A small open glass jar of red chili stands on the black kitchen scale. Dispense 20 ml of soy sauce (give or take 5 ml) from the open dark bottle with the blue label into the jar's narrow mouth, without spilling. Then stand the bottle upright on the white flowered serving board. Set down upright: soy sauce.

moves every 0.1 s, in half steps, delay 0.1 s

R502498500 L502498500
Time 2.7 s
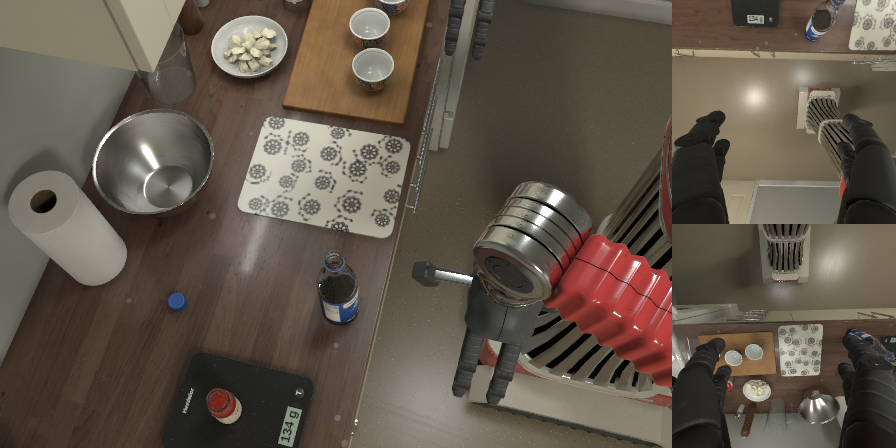C563 R540680424500600500477500403126t518426647i518574647m482574647r482426647e603627476 L536683311500600500523500597126t518574647i518426647m482426647r482574647e605639269

hold
L499500498502496500500
L495506495508490502500
L492514492512486501500
L488520491516480502500
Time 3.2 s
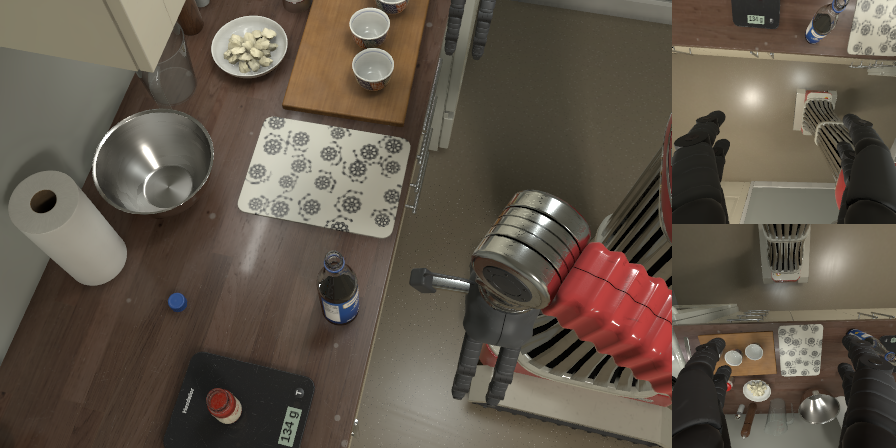C563 R540680424500600500477500403126t518426647i518574647m482574647r482426647e603627476 L535685311499600505517496598126t518574647i518426647m482426647r482574647e605641267

L482526489520472501500
L479532487527466500500
L475538486531462499500e499564463
L473542485533458498500e499572461
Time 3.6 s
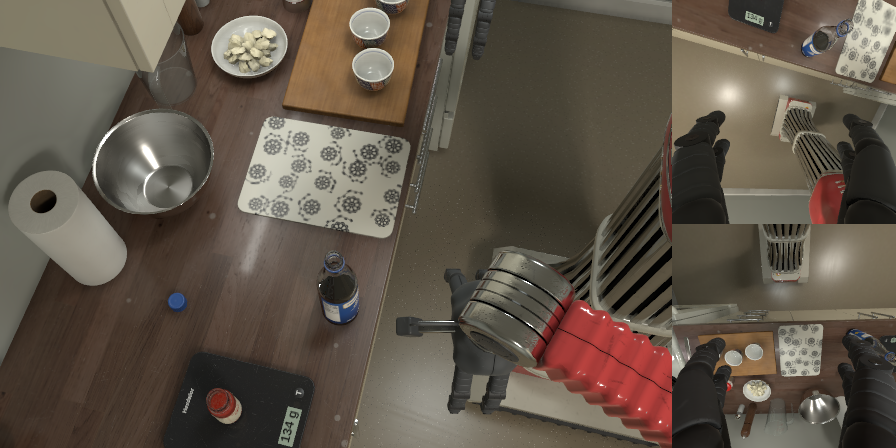C563 R540680425500600500477500403126t518426647i518574647m482574647r482426647e603628476 L530692309496597522494477597126t518574647i518426647m482426647r482574647e605650261

L470548489536456494500e498576465
L467552492539452491500e500580467
L466560494540448487500e501586469
L466562496543448486500e500592473
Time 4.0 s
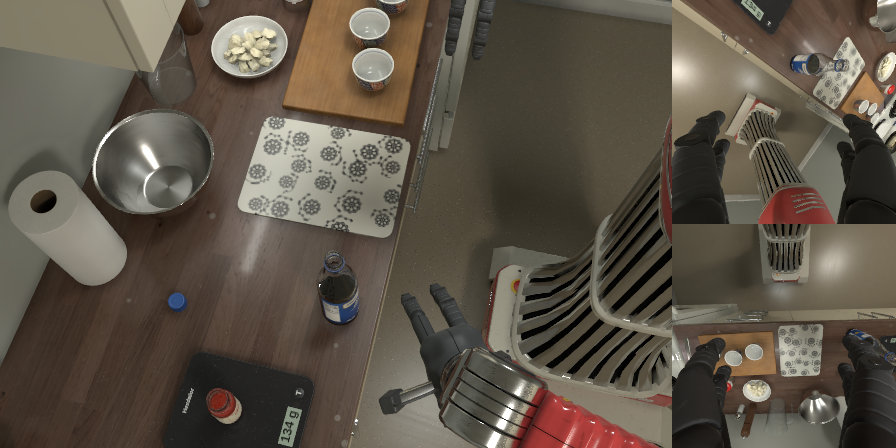C563 R540680424500600500477500403126t518426647i518574647m482574647r482426647e603628476 L524701308491590543465456583126t518574647i518426647m482426647r482574647e605663255

L463568499546446480500e499602477
L464568506547448476500
L465572510545448474500
L465572516546450472500e501608496
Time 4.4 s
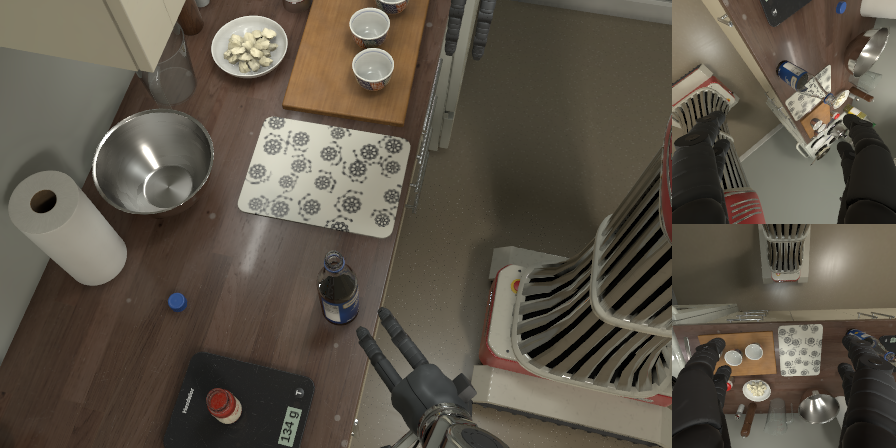C563 R540680424500600500477500403126t518426647i518574647m482574647r482426647e603627476 L516716309483573566431443545126t518574647i518426647m482426647r482574647e605682251

L466572521546454470500e499600504
R502496499 L468568523545458468500e498592510
L470564530543462467500e498594516
L474562533541464467500e500588518
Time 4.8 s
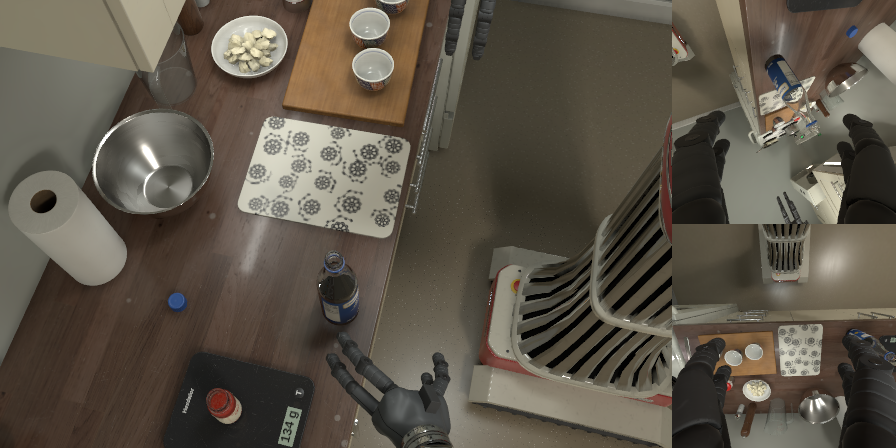C563 R540680424500600500477500403126t518426647i518574647m482574647r482426647e603627476 L508731314473554580411455501126t518574647i518426647m482426647r482574647e605703251

L476556533538468470500e499576520
L482552533534474471500e501570523
L484546533531478473500
L487540530526482476500
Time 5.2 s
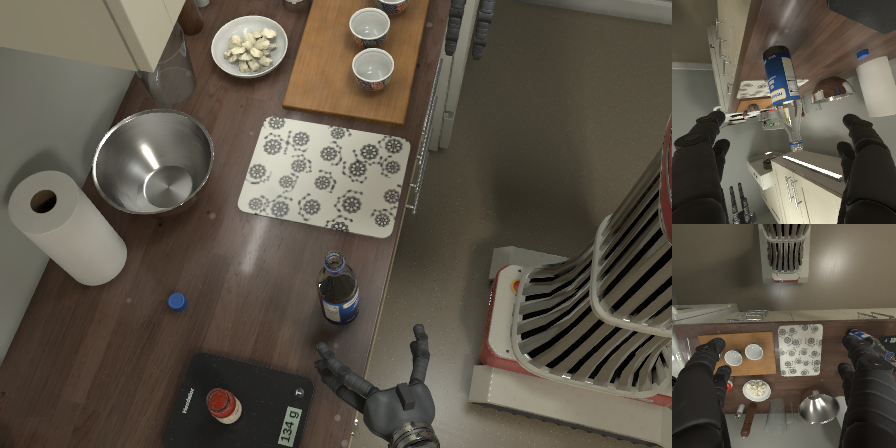C563 R540680424500600500477500403126t518426647i518574647m482574647r482426647e603627476 L503742321466538586406480472126t518574647i518426647m482426647r482574647e604720255

L490530524521484480500
L493522521516488485500e503534515
L496516516513492489500
L498508508
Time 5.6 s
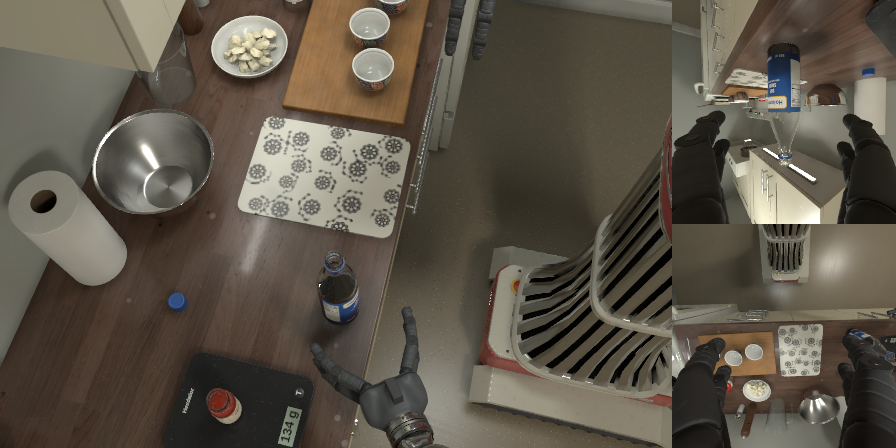C563 R540680424500600500477500403126t518426647i518574647m482574647r482426647e603627476 L501749326462530587408498461126t518574647i518426647m482426647r482574647e604729259

L501502504502498499500
hold
hold
hold
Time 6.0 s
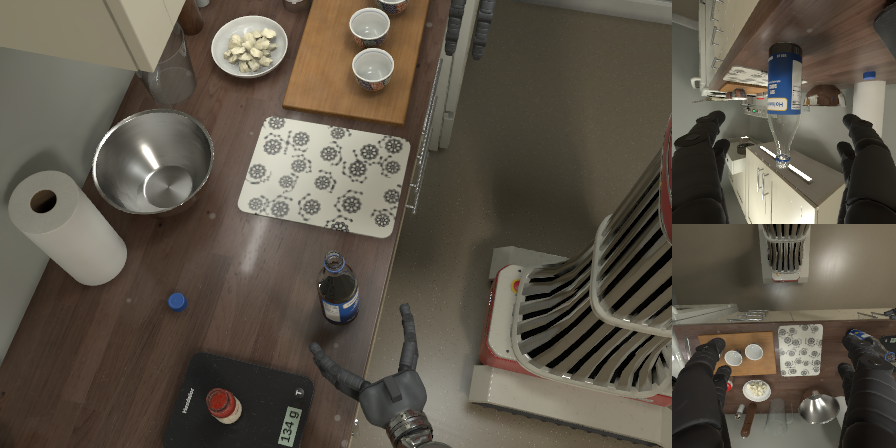C563 R540680424500600500477500403126t518426647i518574647m482574647r482426647e603628476 L501750327461529587409500459126t518574647i518426647m482426647r482574647e604731260

hold
hold
L502496499
L502494499
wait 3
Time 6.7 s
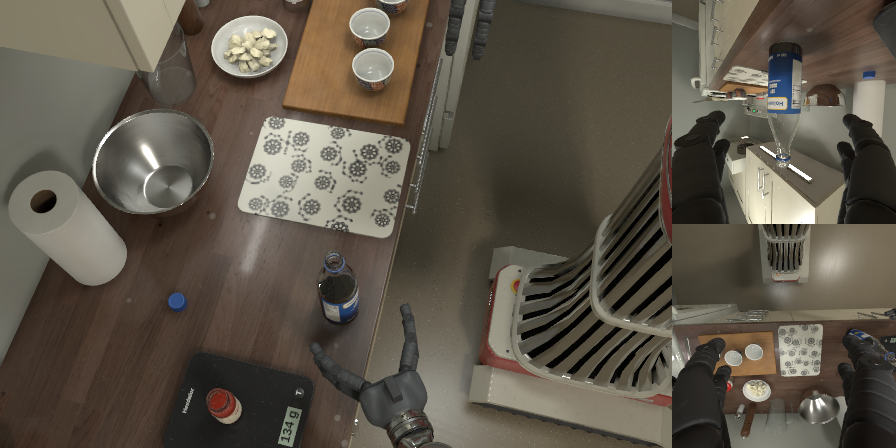C563 R540680424500600500477500403126t518426647i518574647m482574647r482426647e603628476 L501749327461529587409500459126t518574647i518426647m482426647r482574647e604731260

L494508515506500501500t500496500i500504500m500504500r500496500
L486518532511500505500t500496501i500506502m500506502r500494502
L481526547517500508500t500483505i500526506m500526506r500474506
L477524552520500509500t500499500i500501500m500501500r500499500
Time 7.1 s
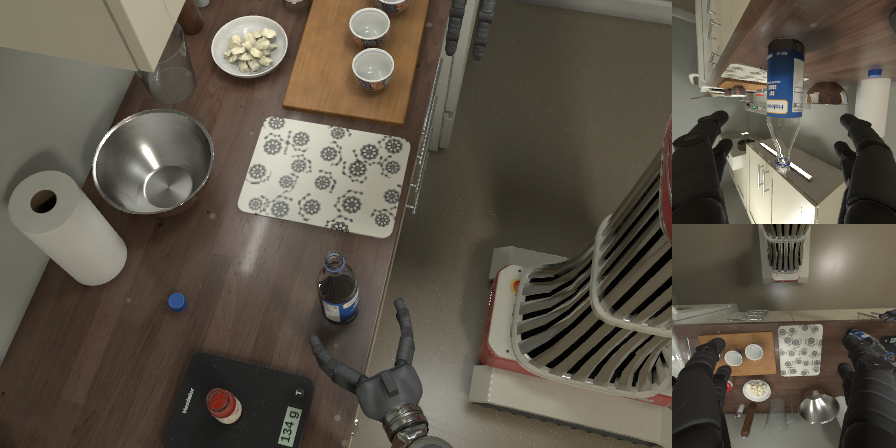C563 R540680424500600500477500403126t518426647i518574647m482574647r482426647e603627476 L498753332461522589409500460119t518568648i518433649m482433649r482567649e602738265

L476520556520500509500t500498499i500500498m500500498r500500498
L477512552515500508500t500500497i500496496m500496496r500504496
L482506547509500504500t500493499i500504498m500504498r500496498
L484502541t500490499i500509499m500509499r500491499
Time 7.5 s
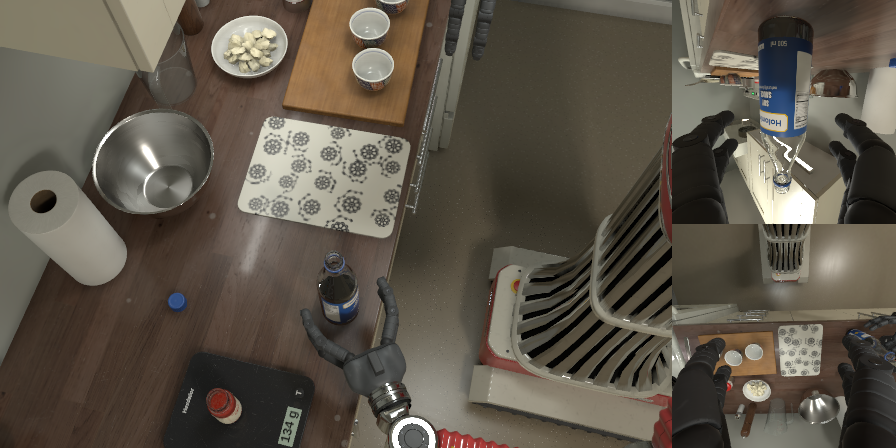C563 R540680424500600500477500403126t518426647i518574647m482574647r482426647e603627476 L493756344460509591408500460109t518563647i518438647m482438647r482562647e597748276

L486498532t500490499i500510499m500510499r500490499
L490498524t500492499i500510499m500510499r500490499
L497498514t500494500i500504500m500504500r500496500
L501498504t500498501i500505501m500505501r500495501
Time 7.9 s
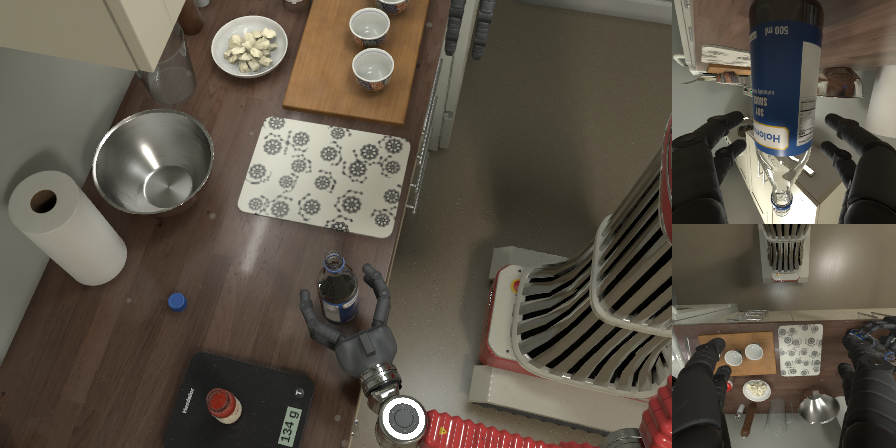C563 R540680424500600500477500403126t518426647i518574647m482574647r482426647e603627476 L491756349460509591408500460088t518552646i518448646m482448646r482552646e595749279

Lt500492501i500521499m500521499r500479499
Lt500504500i500501500m500501500r500499500
Lt500502500i500499500m500499500r500501500
Lt500500499i500495500m500495500r500505500
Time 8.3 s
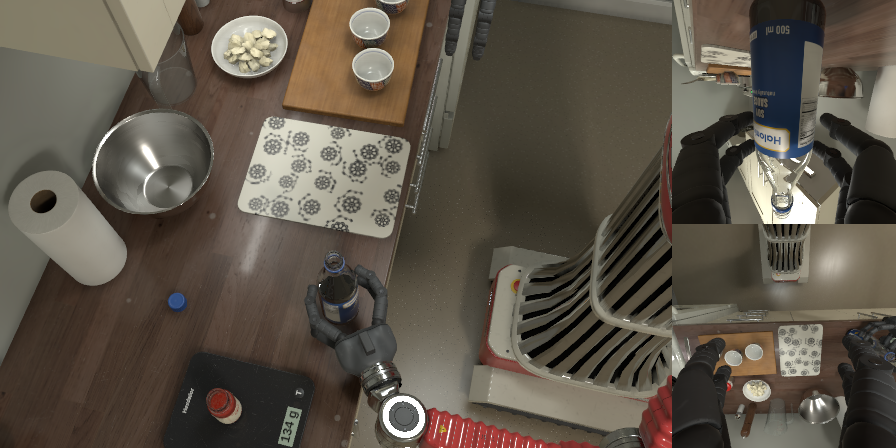C563 R540680424500600500477500403126t518426647i518574647m482574647r482426647e603628476 L491756349460509591408500460081t518552647i518455647m482455647r482545647e595749279

Lt500495500i500504500m500504500r500496500
Lt500493500i500504500m500504500r500496500
Lt500494500i500505500m500505500r500495500
Li500505500m500505500r500495500
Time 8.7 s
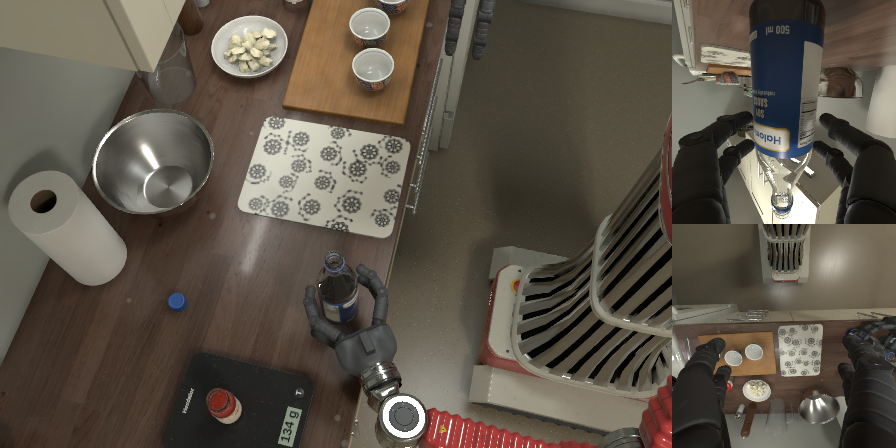C563 R540680424500600500477500403126t518426647i518574647m482574647r482426647e603628476 L491756349460509591408500460072t518545647i518457647m482457647r482543647e595749279

Lt500497500
Lt500496500i500505500m500505500r500495500
Lt500495500i500505500m500505500r500495500
Lt500495500i500501500m500501500r500499500
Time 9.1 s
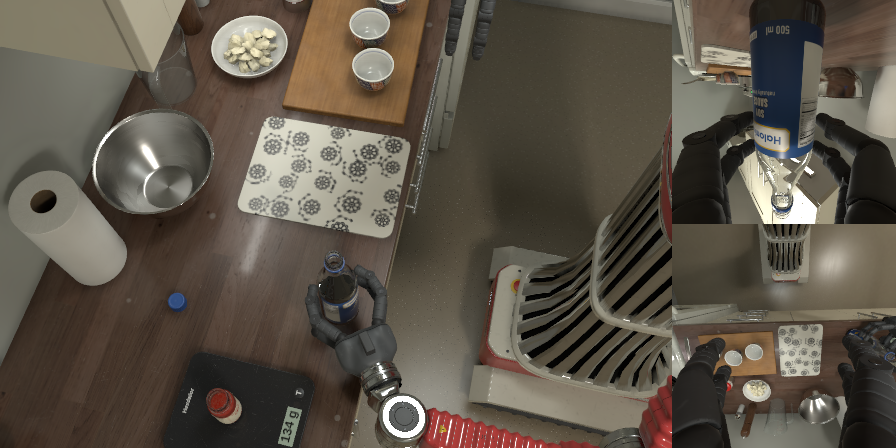C563 R540680424500600500477500403126t518426647i518574647m482574647r482426647e603628476 L491756349460509591408500460063t518540647i518462647m482461647r482539647e595749279

Lt500495500
Lt500496499i500506499m500506499r500494499
Lt500481496i500529493m500529493r500472493
Lt500468490i500547482m500547482r500454482
Lt500462486i500554475m500554475r500447475
Lm500552475
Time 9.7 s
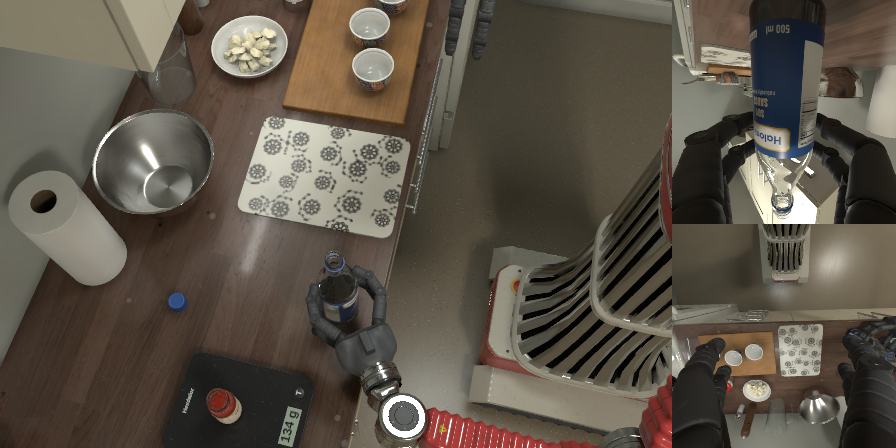C563 R540680424500600500477500403126t518426647i518574647m482574647r482426647e603628476 L491756349460509591408500460057t519537646i518464646m482464646r482536646e595749279

Li500552475r500448476
hold
hold
L499476496
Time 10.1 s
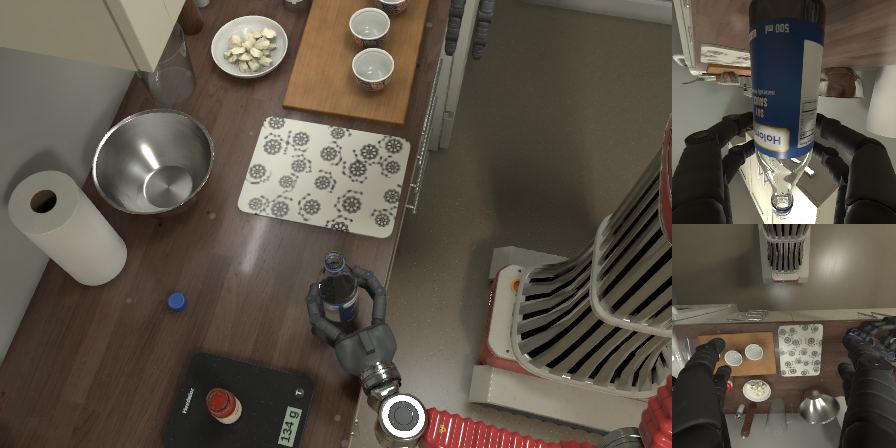C563 R540680424500600500477500403126t518426647i518574647m482574647r482426647e603628476 L491756349460509591408500460056t519536646i518464646m482464646r482536646e594749279

L494456490500498498500
L483442484508496492500
L478446478514494483500
L477458476520490476500
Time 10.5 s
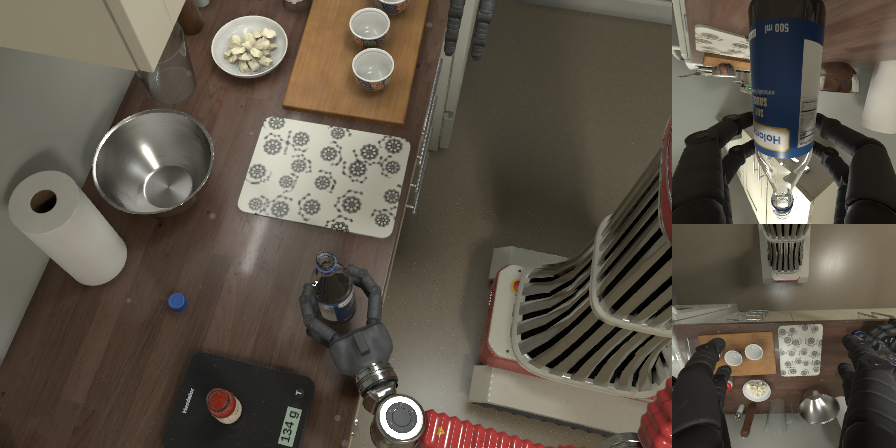C563 R539680424500600500477500403126t518426647i518574647m482574647r482426647e603628476 L488749347459508591409505458056t519536646i518464646m482464646r482536646e593746277

L477468478521488472500
L478480478522490470500
L480484479521490472500
L482488481521490472500
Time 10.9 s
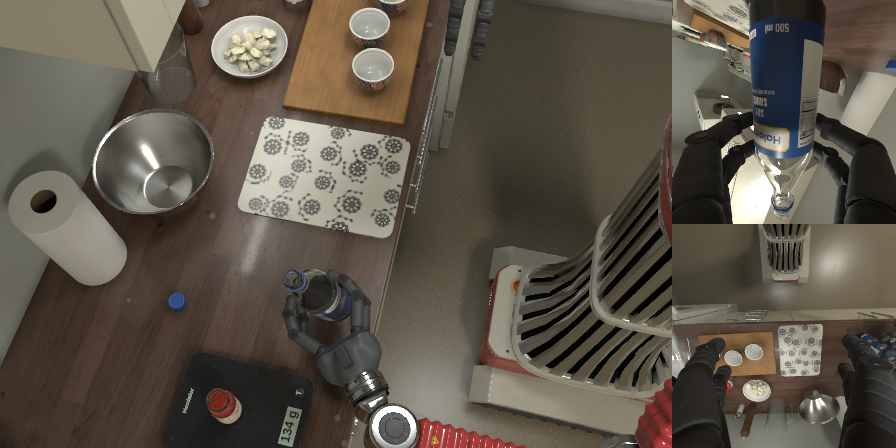C563 R539680424500600500477500403126t518426647i518574647m482574647r482426647e603628476 L482744342453503588417533454056t519536646i518464646m482464646r482536646e591743276

L482490481522488470500
L482492481524488471500
L483494484524490471500
L483496484521490472500
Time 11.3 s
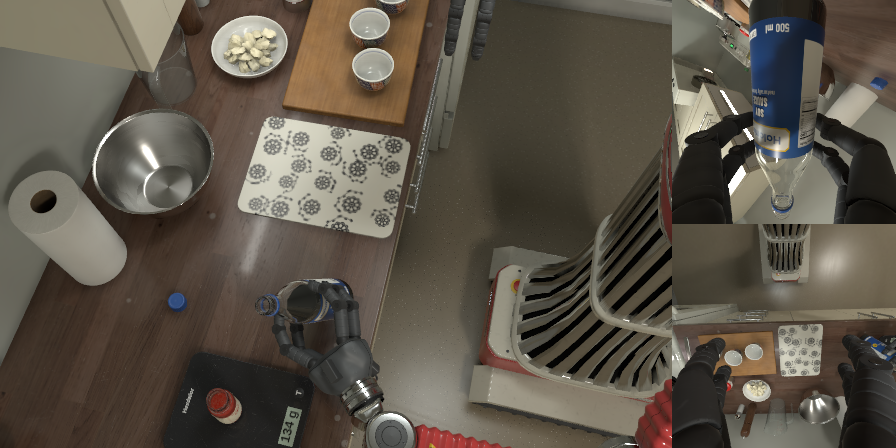C563 R539680424500600500477500403126t518426647i518574647m482574647r482426647e603628476 L478743338447500585429554455056t519536646i518464646m482464646r482536646e591743275

L483496484521488472500
L485500484522488470500
L485500484522490470500
L484500482521490472500
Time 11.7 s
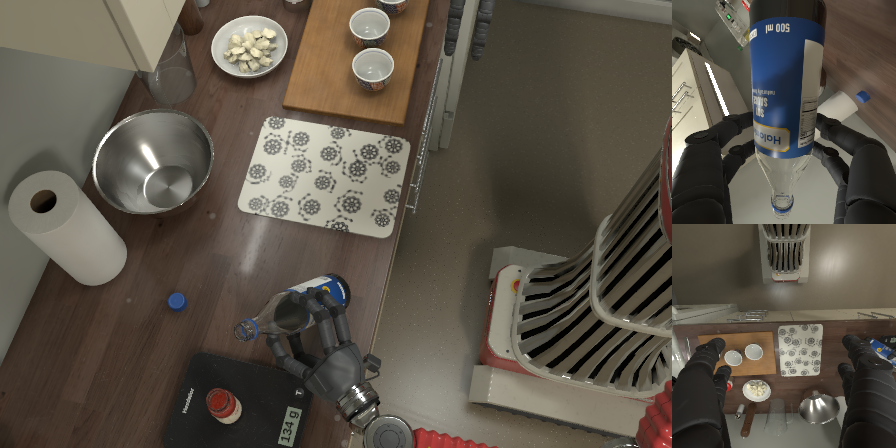C563 R539680424500600500477500403126t518426647i518574647m482574647r482426647e603628476 L473744334439499579448576461056t519536646i518464646m482464646r482536646e590741274

L483502484521490472500
L487504487521490474500
L489504487518492476500
L491508487515494479500
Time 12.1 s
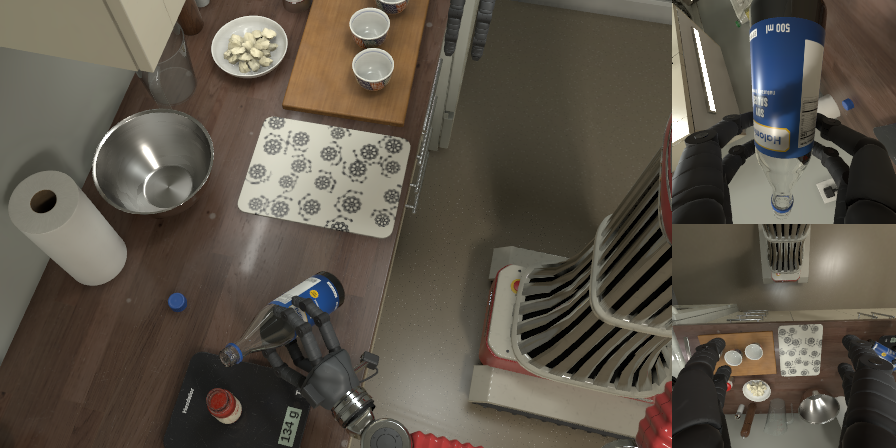C563 R539680424500600500477500403126t518426647i518574647m482574647r482426647e603628476 L470746331434500575464588469056t519536646i518464646m482464646r482536646e590740274

L490508489515494481500
L494510492512494482500
L496512493510494486500
L497514495509496490500
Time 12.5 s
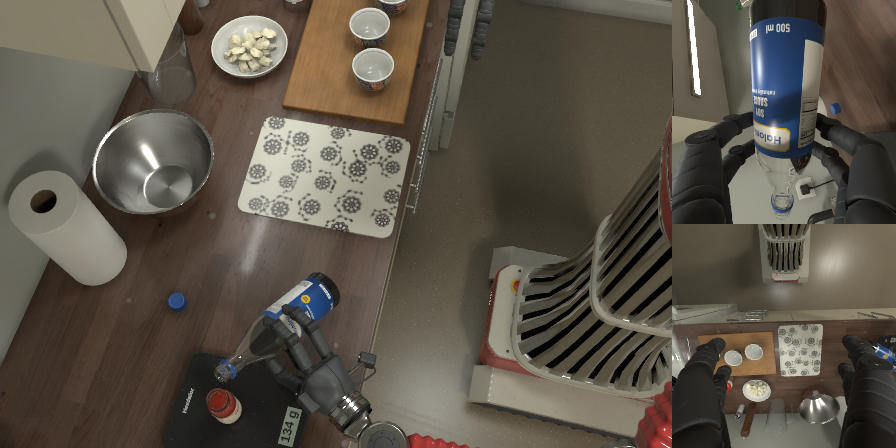C563 R539680424500600500477500403126t518426647i518574647m482574647r482426647e603628476 L468749329431502573477594476056t519537646i518464646m482464646r482536646e589740274

L499516496506498493500
L500508498503498497500
hold
L504492501502500499500
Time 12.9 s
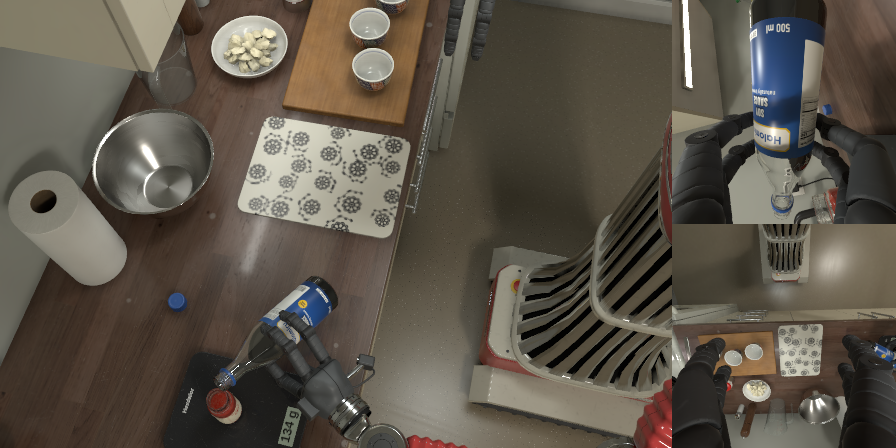C563 R539680424500600500477500403126t518426647i518574647m482574647r482426647e603628476 L467753328430503571482596478056t519537646i518464646m482464646r482536646e589741275

hold
L502494500
hold
hold
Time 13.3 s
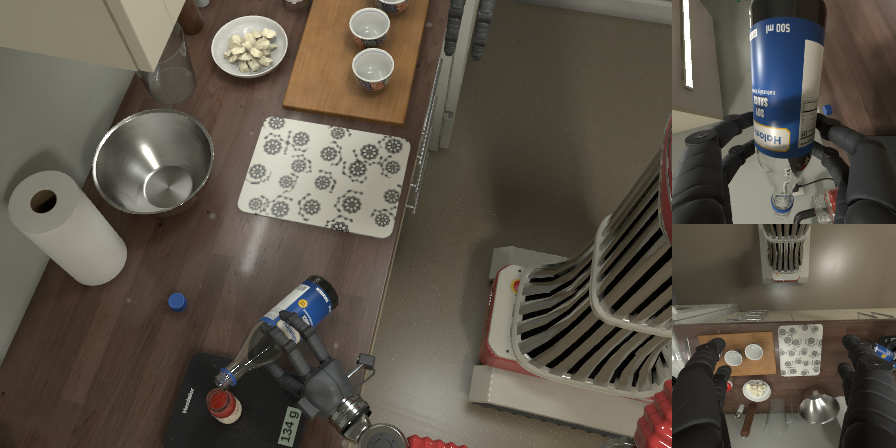C563 R539680424500600500477500403126t518426647i518574647m482574647r482426647e603628476 L467753328430503571482596479056t519537646i518464646m482464646r482536646e589741275

L502496499502500499500
L500498498505500497500
L500498498507500496500
L500496498508500494500e498508508
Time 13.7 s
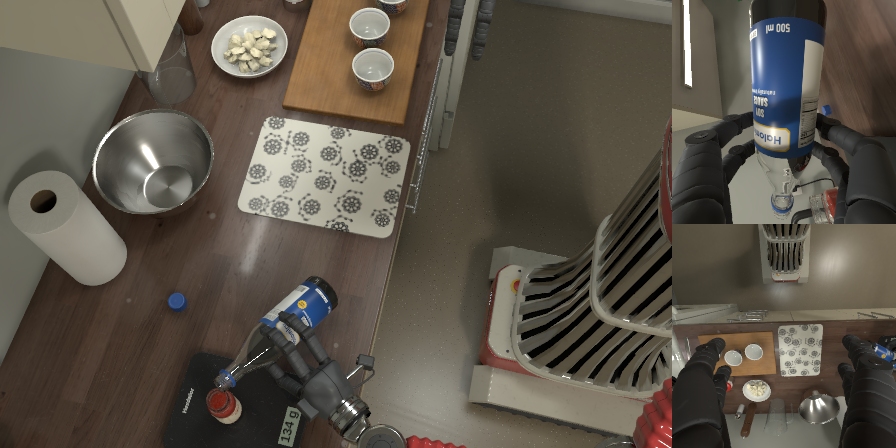C563 R539680424500600500477500403126t518426647i518574647m482574647r482426647e603628476 L467753328430502572483597480056t519537646i518464646m482464646r482536646e589741275

L501496496508500494500
L501498496508500494500
L500498498510500492500
L500496500510500492500t500461485i500553474m500553474r500447474
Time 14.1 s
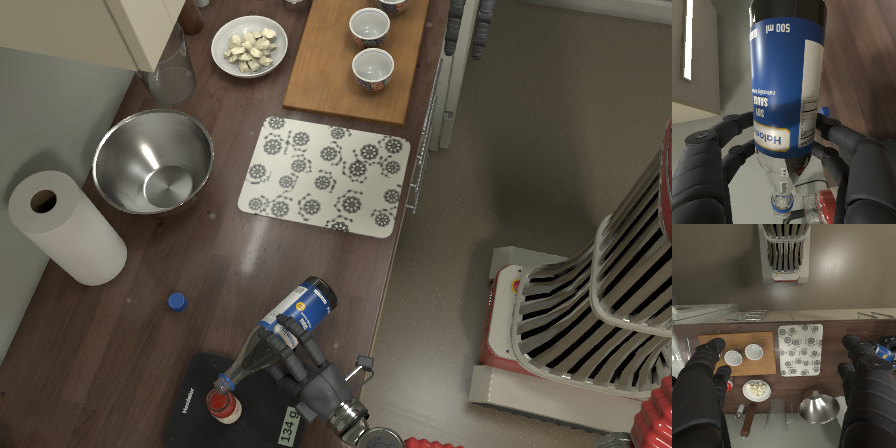C563 R539680424500600500477500403126t518426647i518574647m482574647r482426647e603627476 L466754327430502572487598485056t519537646i518464646m482464646r482536646e589742276

L500494500508500492500
L500492498508500494500
L503490497507500496500
L502492499505500497500
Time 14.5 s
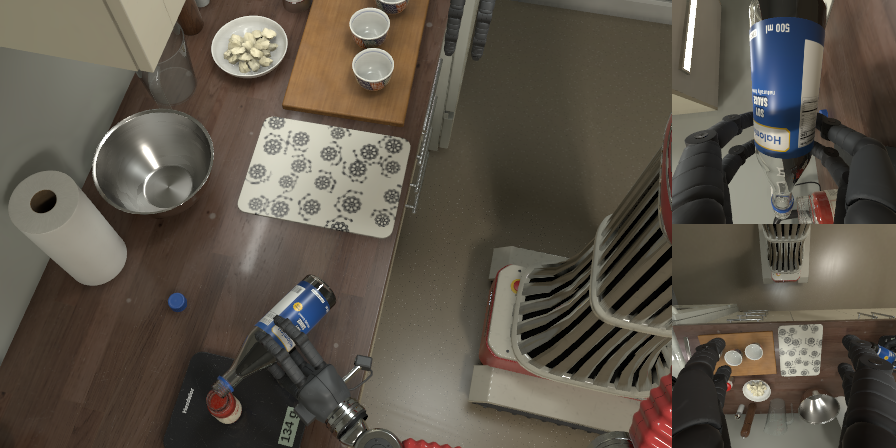C563 R539680424500600500477500403126t518426647i518574647m482574647r482426647e603627476 L466754327430501572492599491056t519536646i518464646m482464646r482536646e588742277

L502492500503500497500
L502492500503500497500
hold
L504492499502500499500
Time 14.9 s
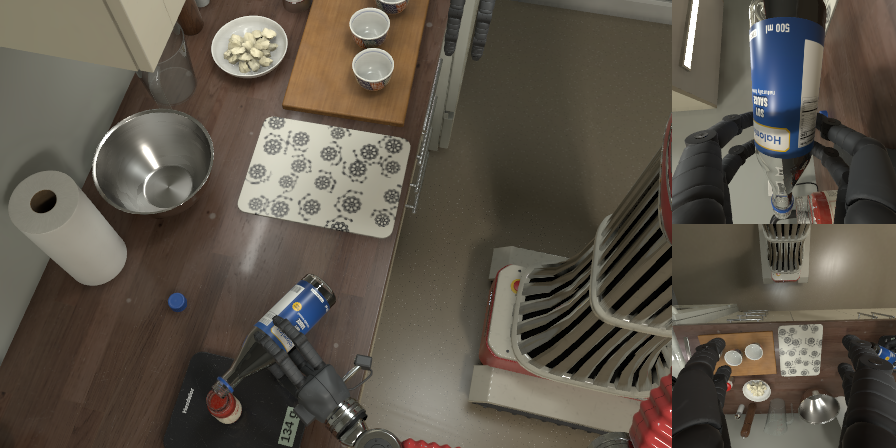C563 R539680424500600500477500403126t518426647i518574647m482574647r482426647e603627476 L466754327430501572494600492056t519536646i518464646m482464646r482536646e588742276

hold
hold
hold
hold
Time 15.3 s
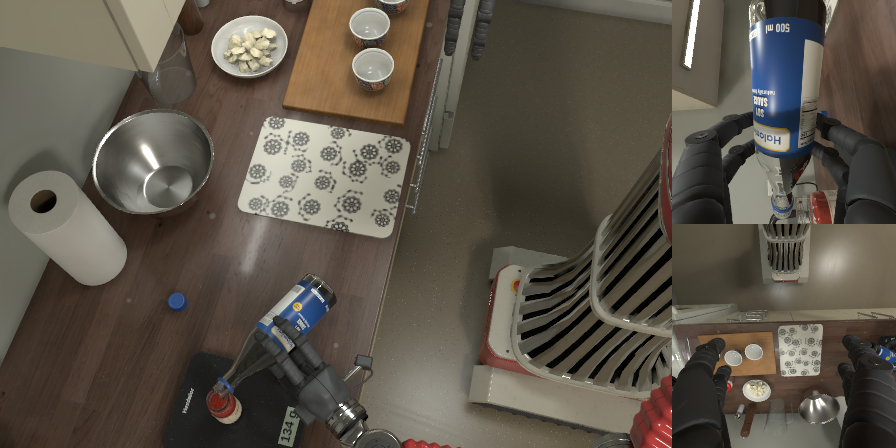C563 R539680424500600500477500403126t518426647i518574647m482574647r482426647e603627476 L466754327430501572494600493056t519536646i518464646m482464646r482536646e588741276

hold
L504492501
hold
hold
